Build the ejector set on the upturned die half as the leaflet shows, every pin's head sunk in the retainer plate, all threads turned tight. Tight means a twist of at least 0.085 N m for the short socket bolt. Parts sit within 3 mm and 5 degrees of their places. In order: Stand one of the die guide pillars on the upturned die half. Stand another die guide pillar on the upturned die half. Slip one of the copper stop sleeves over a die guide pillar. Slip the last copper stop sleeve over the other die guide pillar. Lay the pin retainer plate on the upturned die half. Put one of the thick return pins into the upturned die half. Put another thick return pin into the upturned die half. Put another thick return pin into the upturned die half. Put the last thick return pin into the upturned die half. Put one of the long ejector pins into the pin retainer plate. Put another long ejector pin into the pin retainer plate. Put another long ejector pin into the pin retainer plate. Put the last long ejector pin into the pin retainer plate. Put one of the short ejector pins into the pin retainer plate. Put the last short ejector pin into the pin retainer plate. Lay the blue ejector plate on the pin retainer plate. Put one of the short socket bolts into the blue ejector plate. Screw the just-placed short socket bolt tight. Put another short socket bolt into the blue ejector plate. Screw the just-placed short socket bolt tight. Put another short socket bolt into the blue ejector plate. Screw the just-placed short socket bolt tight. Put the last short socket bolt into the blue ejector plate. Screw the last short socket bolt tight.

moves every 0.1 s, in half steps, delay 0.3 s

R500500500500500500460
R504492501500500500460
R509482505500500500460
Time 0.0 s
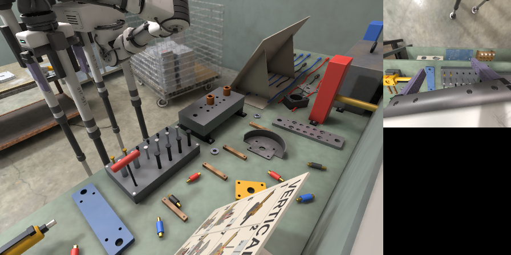C538 R413560380501600500548499588110e484532427

R531476513
R560478525
R566484527500490500460
R549494520500474500462
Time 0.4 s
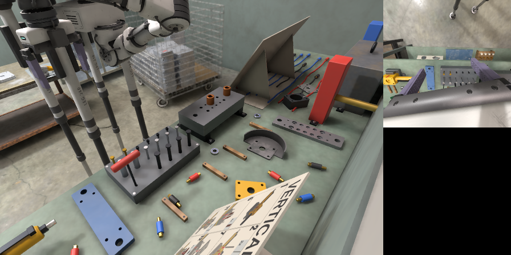C538 R415557382501600500548500588096e485531429

R550500521500464500500
R575504532500462500500
R602504544500464500500e536502609
R609506545500464500500e529496624
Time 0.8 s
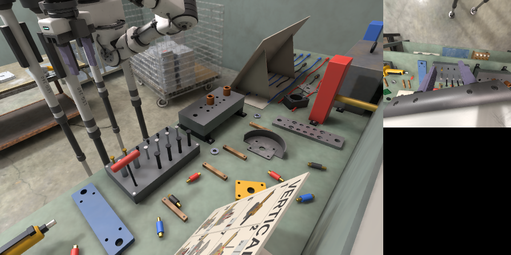C538 R429556387500600500531500595044e491532439

R607504546501464498500e522504616
R606506545501466498500e512502613
R607506544500466500500e502498612
R607504544500464500500e497502602
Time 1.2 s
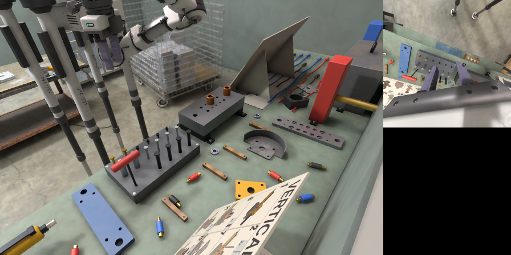C538 R451557397500600500506500600044e497534462

R601504541500464500500e491498592
R591504538501462498500e480484583
R581506534501460498500e479484568
R575506532500460500500
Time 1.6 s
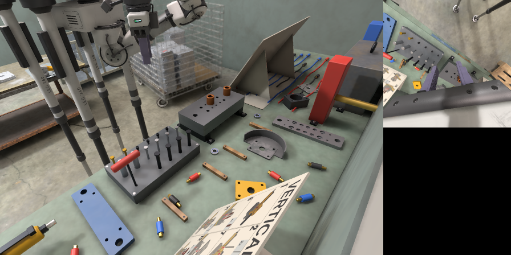C538 R470558405500600500484500599044e497534483

R573508528500462500500
R570508528500462500500
R566510527500460500500
R563510527498460499500
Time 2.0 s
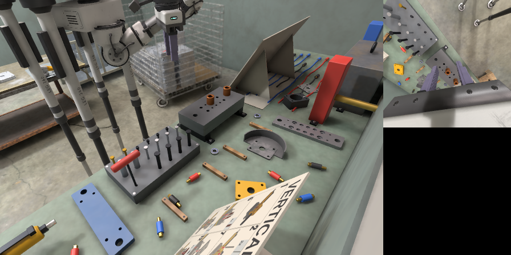C538 R486559412500600500458500591044e494533495

R565514526500464497500
R568518528500468500500
R578526532500476500500
R590536537
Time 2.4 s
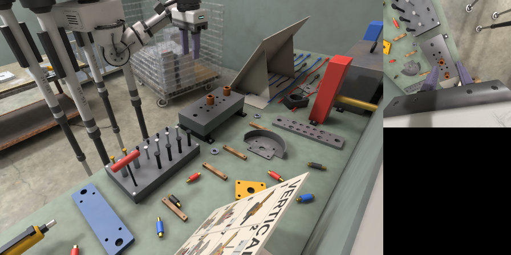C538 R501562418500600500433500574044e492534502

R594550538
R590564537e498520524
R572576529e492510525
R552584523
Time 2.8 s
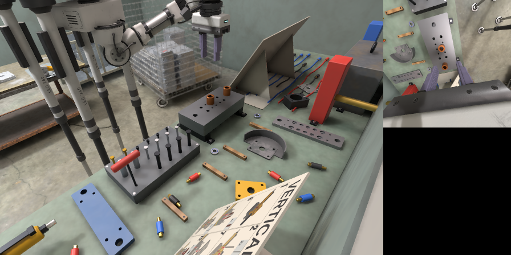C538 R516568425500600500427500568044e493540506

R529576512
R515556504
R502530501
R500512500
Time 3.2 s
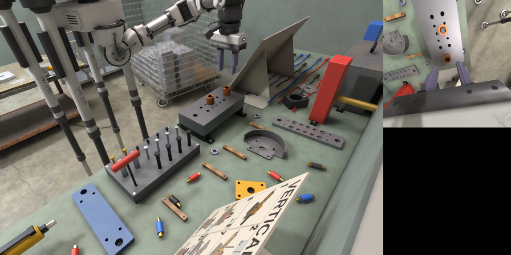C538 R528585430500600500427500568044e493544510

hold
hold
R498502499
R497512500500498500500
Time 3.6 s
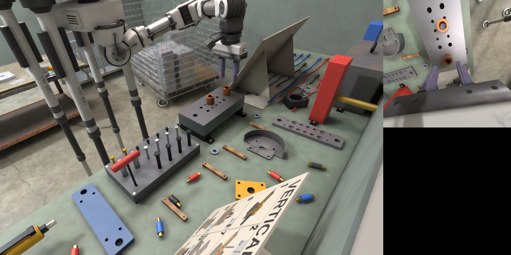C538 R528589430500600500427500569044e493546511

R499528502
R497544503503500500500
R499554502
R499546502501500498500
R500532503
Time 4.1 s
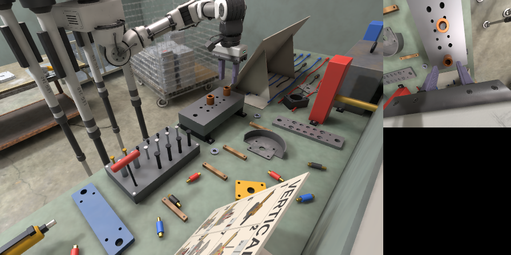C538 R528592430500600500427500568044e493549512

R500516500
R500506500
hold
hold
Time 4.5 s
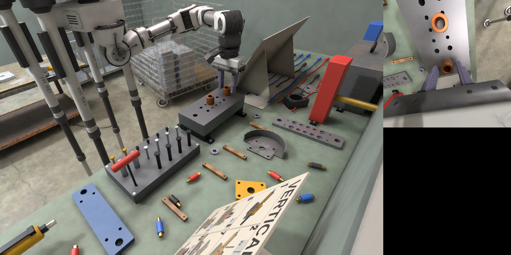C538 R527601430501600501427500568044e493552513

R500500500500500500478
hold
hold
hold
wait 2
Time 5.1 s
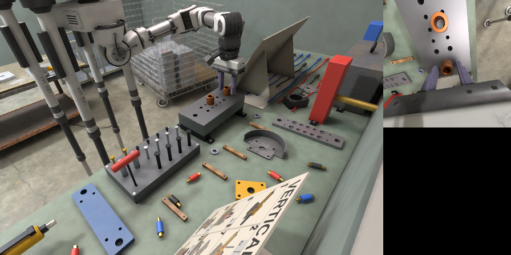C538 R527601430501600501427500568041e494552513

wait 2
R497492497
R492484491
R484488481
R478498476
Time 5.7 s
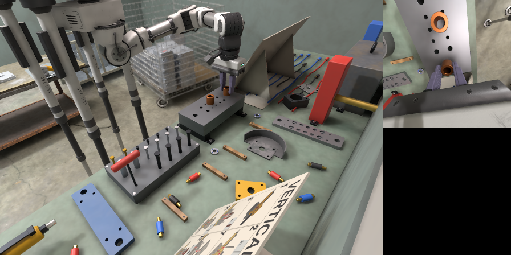C538 R527601430501600501427500568027e494552513

R481508482
R491512489
R497510497
hold
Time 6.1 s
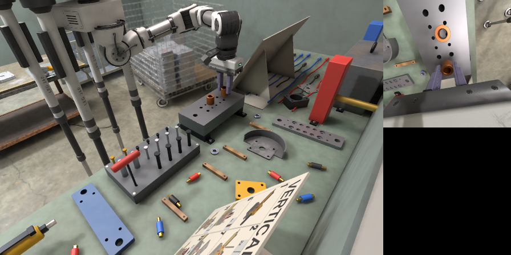C538 R524600426501600501427500568027e494551510

hold
R500500500
R500500500500500500517
hold
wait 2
